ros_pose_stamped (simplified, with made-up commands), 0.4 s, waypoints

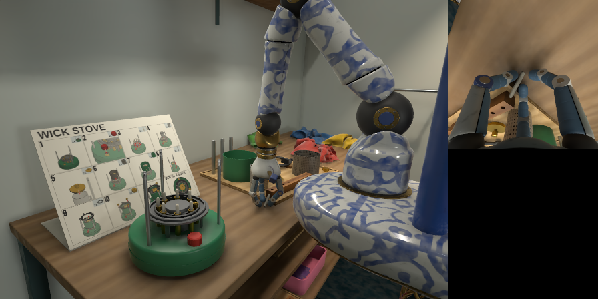R 352 9 18, 2 -4 -100, 97 25 1, 22, tips 0 -19 147, 17 9 146, -16 9 146. Base. Camera -51 717 394, 60 -76 -25, -78 -63 1
pose: {position: {x: 0.3524, y: 0.0087, z: 0.0181}, orientation: {x: 0.614, y: 0.789, z: -0.010, w: 0.022}}
gripper: {position: 0.0220}
thumb: {thumb_x: 0.0000, thumb_y: -0.0191, thumb_z: 0.1467}
index: {index_x: 0.0167, index_y: 0.0094, index_z: 0.1464}
middle: {middle_x: -0.0162, middle_y: 0.0093, middle_z: 0.1464}
base: {forward: 0.0000, left: 0.0000, turn_left: 0.000}

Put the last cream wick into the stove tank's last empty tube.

pose: {position: {x: 0.3526, y: 0.0086, z: 0.0141}, orientation: {x: 0.614, y: 0.789, z: -0.010, w: 0.022}}
gripper: {position: 0.0223}
index: {index_x: 0.0169, index_y: 0.0094, index_z: 0.1464}
middle: {middle_x: -0.0166, middle_y: 0.0099, middle_z: 0.1461}
base: {forward: 0.0001, left: 0.0000, turn_left: 0.000}
